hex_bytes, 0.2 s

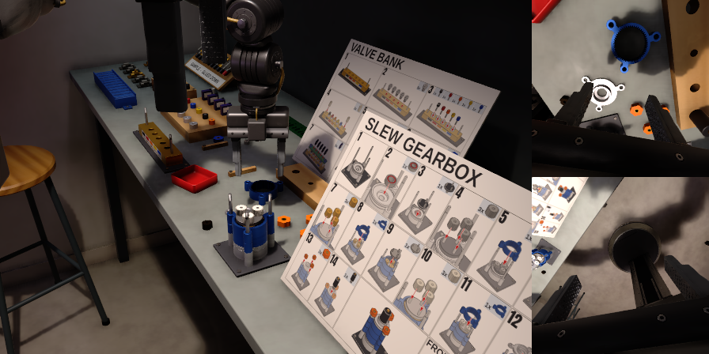R -56 123 424, 0 100 0, -16 0 -99, 110. L -19 479 967, 0 100 0, 100 0 -6, 69. Camera 567, -1 46 89, 100 1 0

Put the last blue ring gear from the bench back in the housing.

8008008008008008000009AE8098DB8008008005F6
